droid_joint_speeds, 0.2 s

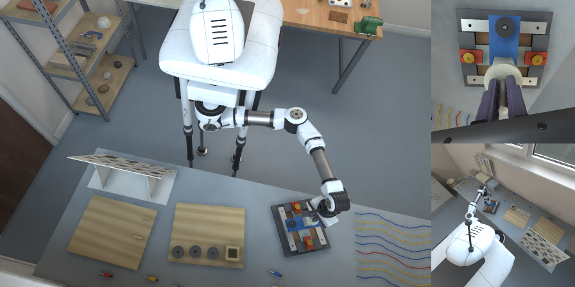R joints -99 101 89 78 79 93 73, 540 514 198, 0 -1 -100, -78 -62 0, 12. Torso joints 670. Base. Camera 888 141 1284, -48 -8 -87, -22 98 3

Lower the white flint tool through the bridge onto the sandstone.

[-0.01, -0.09, 0.07, 0.06, 0.08, -0.09, -0.01, 1.00, 0.000, 0.000, 0.000, 0.00]
